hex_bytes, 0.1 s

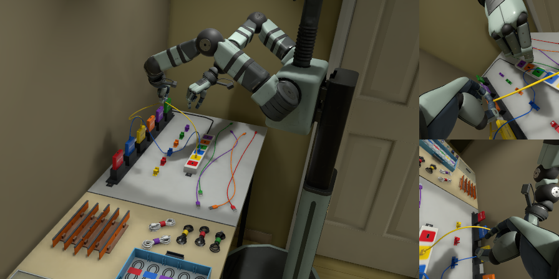R 2 697 1611, -18 98 -3, -79 -17 -59, 14, tips 13 20 105, 13 58 105, 5 36 62, -9 34 55. L -120 698 1624, 1 100 0, -24 0 -97, 0, tips 15 -33 91, 16 -44 92, 6 -38 53, -8 -36 47. Base. Camera 945, 4 46 89, 100 -10 0

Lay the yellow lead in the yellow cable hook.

7CE8757DB8177B3730D30800800800800800800800800800800800800800800800800800800FFF800800800800800800800800800800800800800800800
